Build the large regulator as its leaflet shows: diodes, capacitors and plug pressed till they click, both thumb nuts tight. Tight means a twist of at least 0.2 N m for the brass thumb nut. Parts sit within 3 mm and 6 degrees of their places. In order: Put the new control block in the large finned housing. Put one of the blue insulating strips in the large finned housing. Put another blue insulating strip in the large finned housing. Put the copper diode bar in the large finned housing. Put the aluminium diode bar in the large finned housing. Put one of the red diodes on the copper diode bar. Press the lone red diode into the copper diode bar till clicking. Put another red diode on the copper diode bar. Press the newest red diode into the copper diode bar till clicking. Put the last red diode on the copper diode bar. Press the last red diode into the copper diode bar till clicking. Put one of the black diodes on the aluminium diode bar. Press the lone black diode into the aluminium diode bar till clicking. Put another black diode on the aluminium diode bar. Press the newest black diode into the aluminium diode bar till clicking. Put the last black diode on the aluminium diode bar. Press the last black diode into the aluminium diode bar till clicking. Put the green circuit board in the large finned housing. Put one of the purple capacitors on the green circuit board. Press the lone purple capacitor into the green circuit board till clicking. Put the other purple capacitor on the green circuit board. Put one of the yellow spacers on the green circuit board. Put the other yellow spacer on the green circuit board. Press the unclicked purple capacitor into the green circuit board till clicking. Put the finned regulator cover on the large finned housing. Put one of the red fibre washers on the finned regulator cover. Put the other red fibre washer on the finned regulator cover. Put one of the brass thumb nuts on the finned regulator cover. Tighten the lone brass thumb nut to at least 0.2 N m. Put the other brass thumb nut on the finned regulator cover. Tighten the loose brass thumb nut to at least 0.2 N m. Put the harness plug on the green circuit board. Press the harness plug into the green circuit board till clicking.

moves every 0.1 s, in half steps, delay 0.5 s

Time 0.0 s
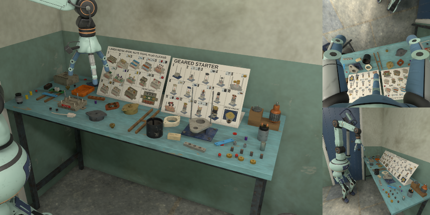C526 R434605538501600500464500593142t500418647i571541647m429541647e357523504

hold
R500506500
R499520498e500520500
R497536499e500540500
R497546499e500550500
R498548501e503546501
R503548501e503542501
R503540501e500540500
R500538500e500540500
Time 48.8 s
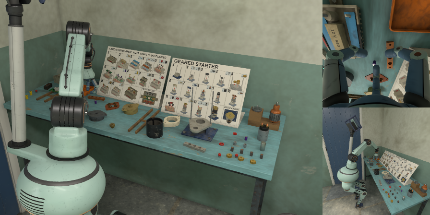C526 R399682669497600496584505554044t500470633i526515633m474515633e412580595

hold
hold
R500510500
R501520502
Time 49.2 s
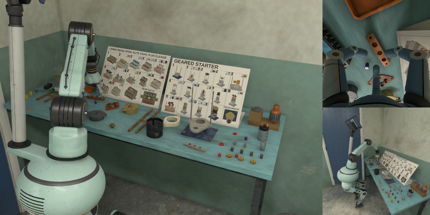C526 R408688673502600506597497524044t500470633i526515633m474515633e415581596

R501526502
R501524502
R501514502
hold
hold
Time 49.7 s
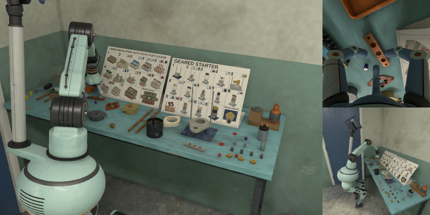C526 R408689673502600507597496523044t500470633i526515633m474515633e415581596

Rt500502500i496497500m504497500
hold
Rt500503500i495497500m504497500
Rt500505500i495497500m505498500
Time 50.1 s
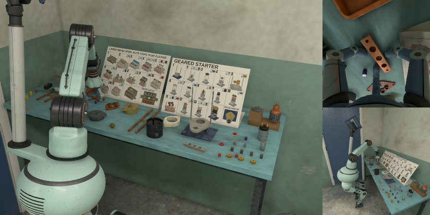C526 R408694674502600506597496523044t500470633i526515633m474515633e415584598

Rt500505500i495497500m505498500
Rt500504500i499500500m505498500
Rt500503500m502499500
Rt500504500m500500499
Rt500504500i500500499
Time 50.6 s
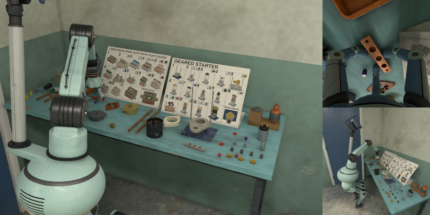C526 R408694674502600507597496523037t500472633i522513633m478512633e415584598

Rt500504500
Rt500502500
Rt500501499i496497498m503499499
Rt500502497i493496496m506497497
Rt500504497i491495495m508496496
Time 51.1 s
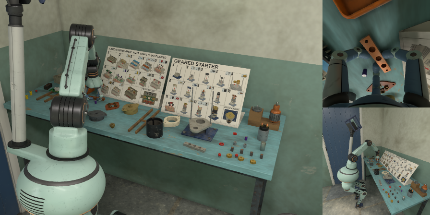C526 R408694674502600507597496523029t500478633i520512633m481510633e415584598

Rt500502498i494496497m504498498
Rm503500499
Rm502501500
Rm502502500
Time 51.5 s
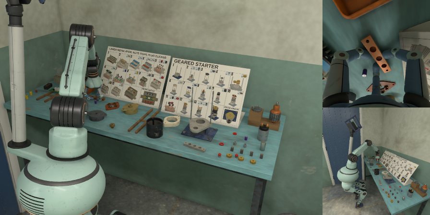C526 R408694674502600507597496523027t500480633i520512633m482510632e415584598

hold
hold
R500490500
R500480500
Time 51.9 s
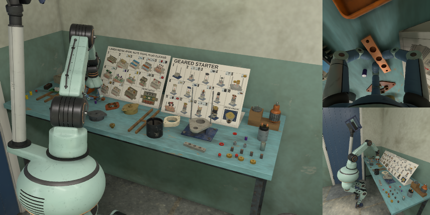C526 R408694674502600506597496523024t500481632i520512632m484507631e415584598

R498474501
R497468499
R490436492t500502499i495495497m504502498
R482406483i494495497m504501498
R469400470502502499500t500503499i493495496m505501498
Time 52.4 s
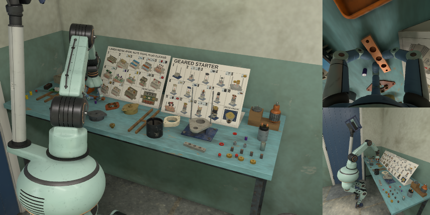C526 R408693674502600506597496523024t500481632i520512632m484508631e415584598

R454418458503504498500t500503498
R436448441507508496500i492496496m505498497
R422474426511514495500t500503498
R414490417513516494500
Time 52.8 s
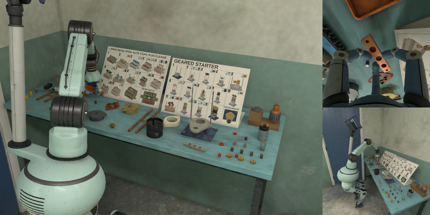C526 R407682673502600507597496523024t500481632i520511632m484508631e415579594

R410502415513514494500m504500498
R423532428509510496500
R441558445506506498500
R464566466503504501500
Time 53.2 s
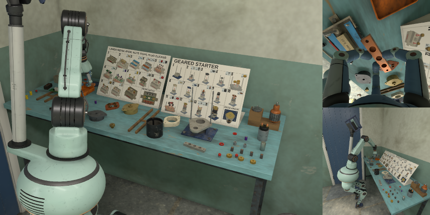C526 R396668662505599511598493519023t500481632i520511633m485507631e412567582

R485560484m504501498
R496536493i493495496
hold
Rm505502498
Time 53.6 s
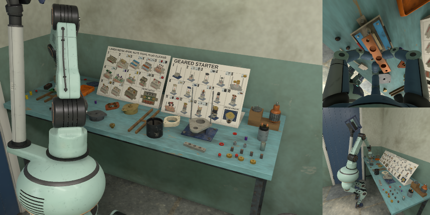C526 R378672645510598520599488508023t500482631i519511632m485506631e406560572

R500498500
R500500500498498501500
R502506499493496507500
R504512500489492512500
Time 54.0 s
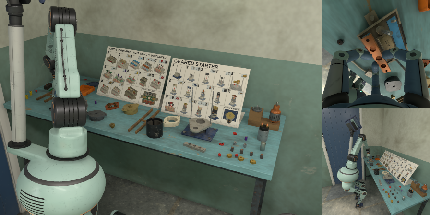C526 R375682642510597520599489507023t500482632i520511632m485506631e402562575

R503516501491494508500
R500514500
hold
R500502500
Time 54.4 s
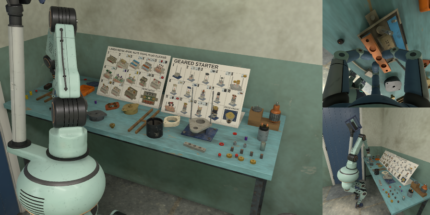C526 R375682642509598520599489508022t500482631i520511632m485507631e402562575

hold
hold
Rt500502499i494496497m503501499
Rt500501500i498499499m501501500
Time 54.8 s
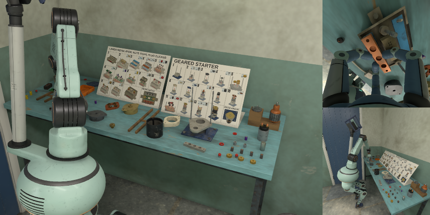C526 R375685642503599514599495512022t500482631i520511632m485507631e403564578

Rt500499500i501500500m499501500
Rt500497500i503501500m497502500
Rt500494501i504502500m496503500
Rt500493501m494504501
Ri501501500m495504501
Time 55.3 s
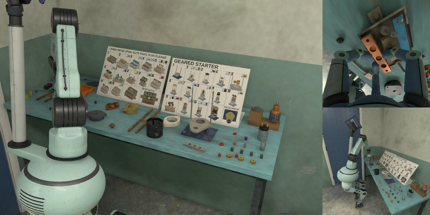C526 R375686642503599514599495512023t500482631i520511633m485507631e403564578

hold
Ri500501500m498502501
hold
hold
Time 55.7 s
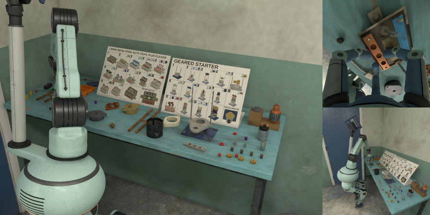C526 R375685642503599514599495512030t500478632i523512633m482509631e403564578

hold
R511472495i501501501
R525442487
R552426469
R576426456t500496500i503502500m497502500
R590434447500498500500
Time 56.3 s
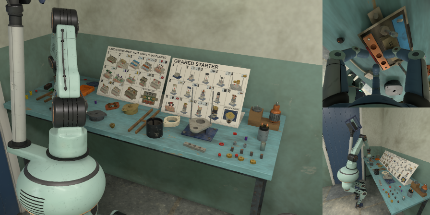C526 R375685642503599514599495512036t500474633i522513632m477513632e403564578

R593446445499496498500t500497500
R601464442498488497500i501500500
R606482439498482494500
R608494438498480494500
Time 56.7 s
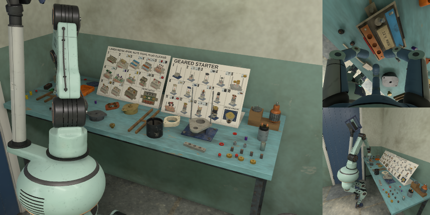C526 R381675638503599515599495512037t500474633i523514633m477513632e408558570

R609500437498478494500
R611500436497478492500
R611500436497480492500
R610500434497480492500
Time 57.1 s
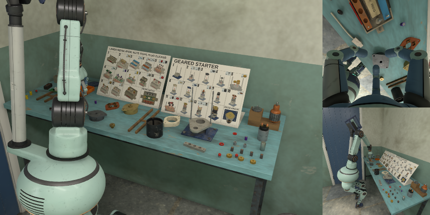C526 R402664627503599515598495517044t500470633i526515633m474514633e418550551

R611500436497478492500
R613500435497478492500
R613502435497478492500
R613502435499478491500
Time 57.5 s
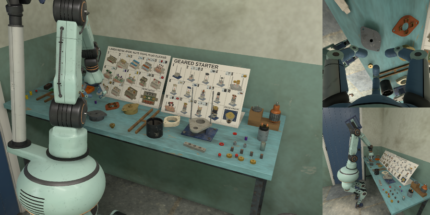C526 R425663614504599516594491532044t500470633i526515633m474515633e421546537

R613502435497480492500
R613500435497480492500
R614500434497478492500
R614502434497478492500
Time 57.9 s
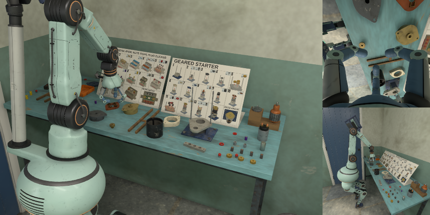C526 R449663600506599516588487547044t500470633i526515633m474515633e418545530

R613502435497480492500
R614502434497480492500
R613504435497478492500
R611508436496478491500
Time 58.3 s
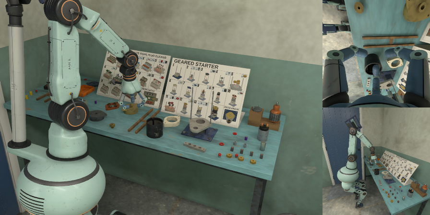C526 R473663587507598517578484560044t500470633i526515633m474515633e417546534

R608514438497480492500
R603532441497486495500
R596552443498494497500
R588570448498498497500
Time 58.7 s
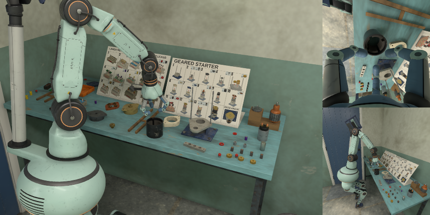C526 R497662573509598518567481572044t500470633i526515633m474515633e427548540

R581582453
R564582463
R545574474
R522546486
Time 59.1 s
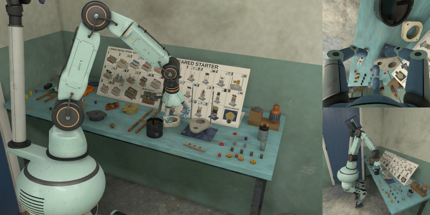C526 R521666560510598518555479581044t500470633i526515633m474515633e445553542

R507518496
hold
hold
R504510502
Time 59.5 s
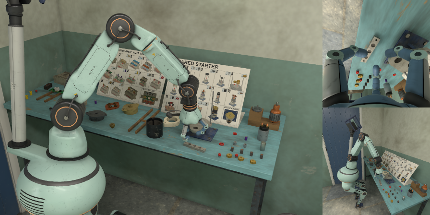C526 R538682550511598517554480582044t500470633i526515633m474515633e466563541

R508522505
R507526503
R503524501t500506500i495497500m504498500
R500514500
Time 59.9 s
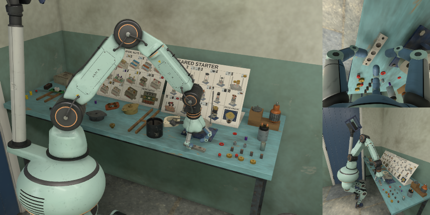C526 R541687548511598517554479582044t500470633i526515633m474515633e471567540

Ri495497500m504498500
Rt500504500i495497500m504498500
Ri495497500m504498500
Rt500503500i495497500m504498500
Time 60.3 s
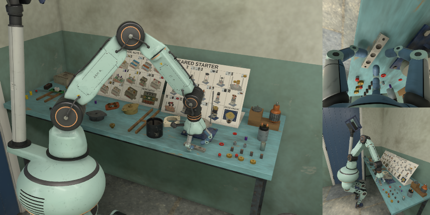C526 R542691549511598517554480582044t500470633i526515633m474515633e473569541

Rt500498500i495497500m504498500
Ri495497499m504498500
Ri495497499m504497500
Ri495497499m504497500
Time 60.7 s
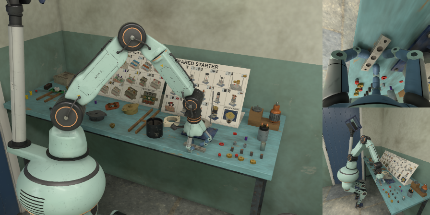C526 R542693549512598517554479582034t500476633i521512633m478513633e474570541

Ri496497500m504497500
Ri496497500m504497500
Ri496497500m505497500
Ri495497500m505497500
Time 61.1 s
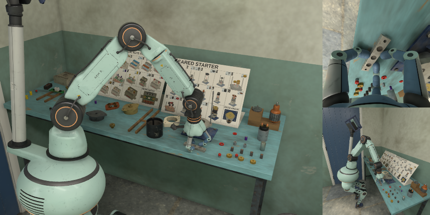C526 R542693549512598517554479582025t500476633i515509633m483510633e474570541

Ri495496499m505497499
Ri495496499m505496499
Ri496496499m505496499
hold
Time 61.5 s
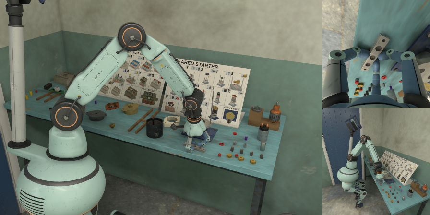C526 R542693549512598517554479582020t500474633i511507633m487508633e474570541

Rt500506498i498497497m502498498
Rt500508497i495496495m504496495
Rt500510496i492494493m507495493
Rt500510496
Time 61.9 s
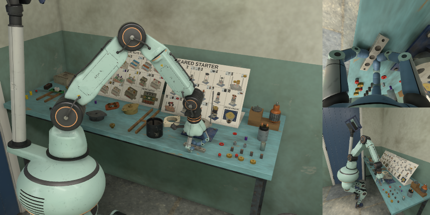C526 R542693549512598517554479582014t500474633i507506634m492506633e474570541

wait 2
R501494502
R501484502
R498476501
R493470504
R472450523
R448430541
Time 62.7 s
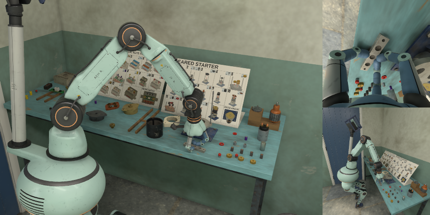C526 R542692549512598517554480582013t500475634i506506633m493506633e474570541

R431418549
R426420555
R421436558
R415454564499498503500
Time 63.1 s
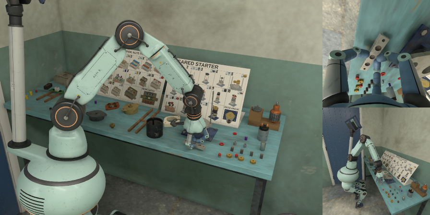C526 R541688549512598517554479582012t500475634i505506633m493506633e471567541

R408474568498496504500
R403488572498496504500
R400496574497496502500
R399500576497496502500
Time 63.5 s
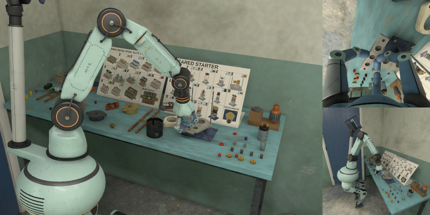C526 R530674558512598517554479581012t500475634i505506633m493506633e453556543

R401500575498496504500
R398500575498496504500
R398500575498496504500
R397500576498496504500
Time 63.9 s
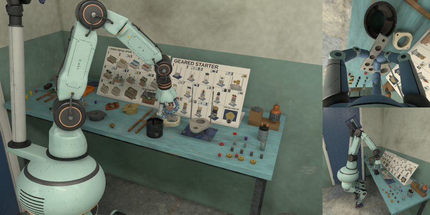C526 R508665573511598516553481583012t500475634i505506633m493506633e436550543

R399500576498496504500
R399502576498496504500
R398502578498496504500
R398500578498496504500
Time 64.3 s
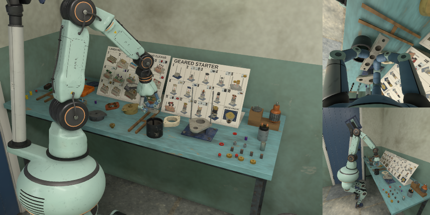C526 R489665587510599513551483584012t500475634i505506633m493506633e426548542

R397500576499496506500
R397502576499496506500
R399502576498496504500
R398502578498496504500
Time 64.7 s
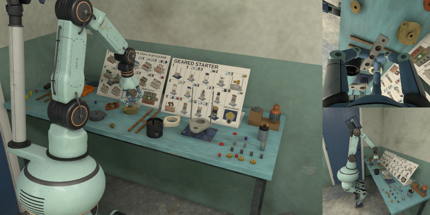C526 R464665605508599511549487586012t500475634i505506633m493506633e424548542

R400502574498496504500
R397502576496496505500
R398504578496496505500
R401508575498496504500
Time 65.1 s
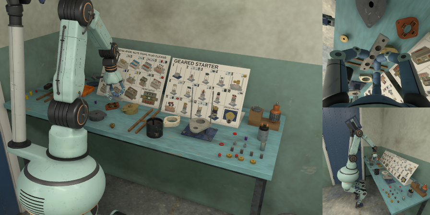C526 R442665620506599509547489588012t500475634i505506633m493506633e424549549

R402518573
R403528572
R405540570501498502500
R414548562
